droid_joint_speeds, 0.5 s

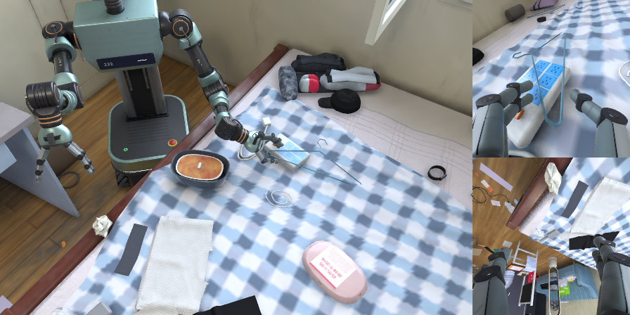R joints 78 -8 60 -6 -109 -86, 737 -169 351, 50 0 -87, 0 100 0, 126, tips 0 -75 146, 12 74 147, -12 74 147. L joints 15 21 95 -35 -88 139, 547 544 53, 25 82 -51, 88 -42 -24, 56, tips 0 37 145, 12 -36 146, -12 -36 146. Torso joints 326. Camera 1536 213 1309, -62 10 -78, 18 98 -1

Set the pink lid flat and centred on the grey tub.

[0.00, 0.00, 0.00, 0.00, 0.00, 0.00, 0.00, 0.000, 0.000, 0.000, 0.000, 0.000, 0.000, 0.000, 0.000, 0.000, 0.00, -0.01, -0.02, -0.03, 0.03, 0.02, 0.55, 0.000, 0.000, 0.000, 0.000, 0.000, 0.000, 0.000, 0.000, 0.000, 0.000]
